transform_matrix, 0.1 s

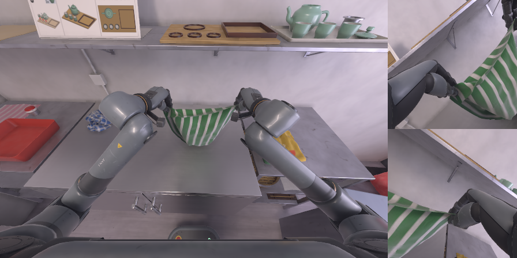R 542 -176 353, 49 9 -87, 87 -9 48, 0, tips 14 42 123, 24 49 125, 6 52 126, -13 47 121. L 535 104 353, 43 -12 -90, -85 29 -44, 0, tips 16 -39 125, 24 -54 126, 6 -53 126, -13 -48 121. Base. Head 0 49. Camera 128 0 684, 66 0 -75, 0 -100 0
right matrix: 0.038 0.871 0.491 0.542 0.992 -0.091 0.086 -0.176 0.119 0.484 -0.867 0.353; gripper: 0.000; thumb: 0.014 0.042 0.123; index: 0.024 0.049 0.125; middle: 0.006 0.052 0.126; ring: -0.013 0.047 0.121
left matrix: -0.312 -0.849 0.427 0.535 -0.950 0.287 -0.123 0.104 -0.018 -0.444 -0.896 0.353; gripper: 0.000; thumb: 0.016 -0.039 0.125; index: 0.024 -0.054 0.126; middle: 0.006 -0.053 0.126; ring: -0.013 -0.048 0.121
base: 0.000 0.000 0.000
head: 0.000 0.849

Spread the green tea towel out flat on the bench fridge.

right matrix: -0.025 0.868 0.496 0.536 0.996 -0.022 0.088 -0.170 0.087 0.497 -0.864 0.368; thumb: 0.022 0.077 0.105; index: 0.022 0.028 0.113; middle: 0.006 0.038 0.119; ring: -0.013 0.047 0.120
left matrix: -0.285 -0.844 0.454 0.534 -0.958 0.260 -0.119 0.111 -0.017 -0.469 -0.883 0.370; thumb: 0.022 -0.081 0.104; index: 0.022 -0.030 0.115; middle: 0.006 -0.039 0.119; ring: -0.012 -0.048 0.121
head: -0.002 0.849
